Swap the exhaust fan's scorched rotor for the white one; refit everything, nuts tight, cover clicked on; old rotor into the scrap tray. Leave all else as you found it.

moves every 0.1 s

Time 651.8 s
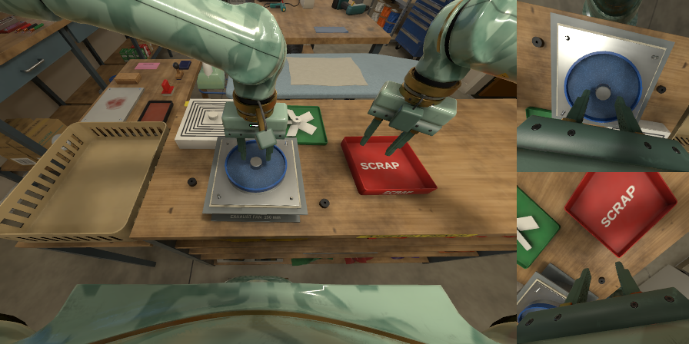C556 R569572313500600500583500444045e626528270 L500577309500600500400500506046e433498298

L500516499
L500513499
L500508499
hold
hold
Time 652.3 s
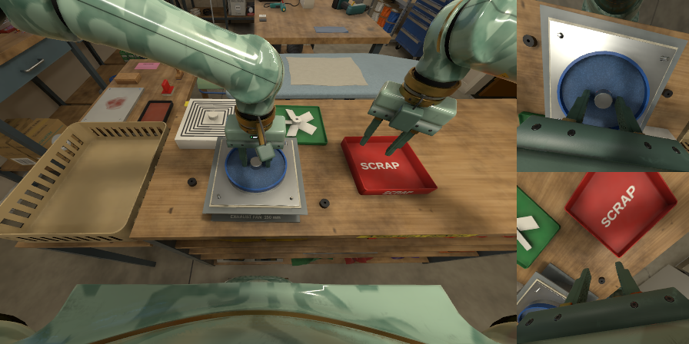C556 R569572313500600500583500445045e626528270 L500583309500600500400500506046e434501299

L499499500500501500460
L499499500500501500460
L500500500500500500466
hold
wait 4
R500499500500522499500 L500494499
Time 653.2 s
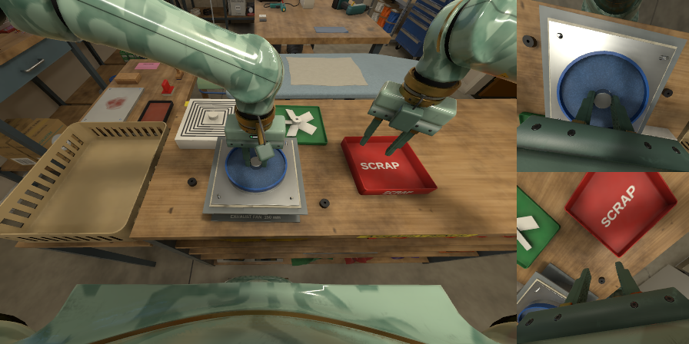C556 R569572313500600500583500444045e626528270 L500583309500600500400500506029e433501299

R500498500500543499500 L500487499
R500497499501553500500 L500476500
R500497499501553500500 L498469502
R500497499500553500500 L490471516
R500498499500552500500 L480480532
